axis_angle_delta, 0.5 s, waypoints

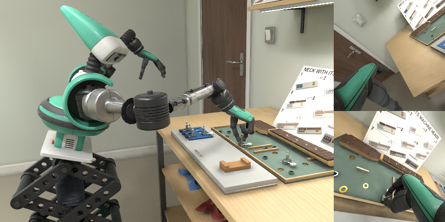R 621 -290 39, 0 0 -100, 96 -26 0, 0, tips 15 34 124, 16 53 125, 7 44 73, -10 40 65, -21 39 59. L 403 230 224, 0 0 -100, -100 0 0, 96, tips 15 12 123, 21 -106 124, 4 -106 125, -13 -107 122, -28 -104 102. Base. Camera 88 -1277 432, 24 94 -25, 97 -26 -5

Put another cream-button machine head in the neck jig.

right position: -0.2 0.2 3.6; rotation: -0.79 -0.25 0.55 0.4; thumb: 0.1 0.9 -0.3; index: 0.1 -0.8 -0.3; middle: 0.0 0.0 -0.6; ring: 0.0 0.0 -0.6; little: 0.0 0.0 -0.4
left position: 0.0 0.0 0.0
base: 0.0 0.0 0.0
